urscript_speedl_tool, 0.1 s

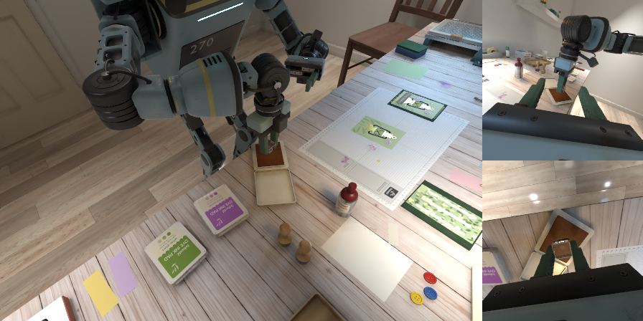R 32 489 489, -1 100 -1, 70 1 71, 31. L 116 400 635, -42 0 -91, -91 0 42, 66. Camera 1285, -7 74 67, 100 9 0

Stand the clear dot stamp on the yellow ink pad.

speedl(in_tool([0.001, 0.003, 0.022, 0.00, 0.00, 0.00]), a=5) # right
rq_move(205) # right
speedl(in_tool([0.000, 0.000, 0.000, 0.00, 0.00, 0.00]), a=5) # left
rq_move(103) # left
